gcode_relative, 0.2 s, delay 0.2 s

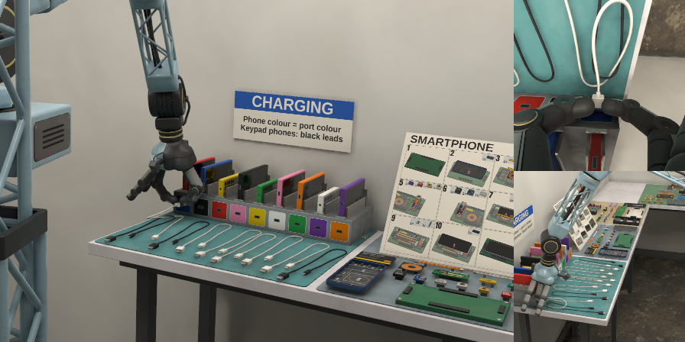R 832 -154 37, 19 -9 -98, 34 94 -1, 8, tips 0 -18 159, 30 126 156, 0 13 161, -30 126 156. Camera -938 -542 495, 97 10 -20, 12 -99 5

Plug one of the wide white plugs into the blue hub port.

G91 G1 X0.8 Y0.5 Z0.8 A0.0 B0.5 C0.0 S0.0
